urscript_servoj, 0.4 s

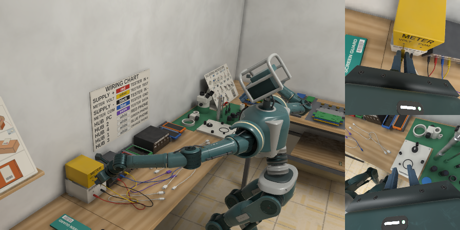R joints 116 119 -82 130 -64 82 -20, 292 -390 259, 54 39 -74, 59 -81 -1, 26. L joints 95 69 -107 41 -54 49 -41, 565 674 126, 66 -1 -76, -2 -100 -1, 10. Torso joints 295. Base. Camera -373 1605 1087, 46 -78 -43, -85 -53 4
servoj([2.0160, 2.0828, -1.4274, 2.2677, -1.1104, 1.4337, -0.3438]) # right
rq_move(195) # right
servoj([1.6503, 1.2066, -1.8591, 0.7090, -0.9430, 0.8598, -0.7227]) # left
rq_move(233) # left
set_torso([0.295])
set_base([0.000, 0.000, 0.0000])

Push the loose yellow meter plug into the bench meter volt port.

servoj([1.6311, 1.1629, -1.8467, 0.6423, -0.9215, 0.8732, -0.7441]) # left
rq_move(255) # left
